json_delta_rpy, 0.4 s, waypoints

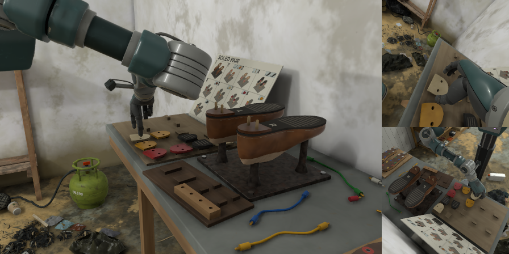R 399 131 874, 0 0 -100, 19 98 0, 66, tips 15 6 125, 23 87 126, 6 87 125, -10 40 66, -22 39 60. Base. Camera 51 -860 1226, 46 83 -32, 87 -49 0

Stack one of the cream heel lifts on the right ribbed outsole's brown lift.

{"arm": {"position": {"x": -0.1, "y": -0.4, "z": -27.6}, "rotation": {"roll": 0.1, "pitch": 0.1, "yaw": 0.0}, "grip": 0.68, "thumb": {"thumb_x": 0.1, "thumb_y": -0.3, "thumb_z": 0.0}, "index": {"index_x": 0.0, "index_y": 0.2, "index_z": 0.0}, "middle": {"middle_x": 0.0, "middle_y": -1.4, "middle_z": 0.0}, "ring": {"ring_x": -0.1, "ring_y": 0.0, "ring_z": -0.4}, "little": {"little_x": 0.5, "little_y": 0.1, "little_z": -0.6}}}
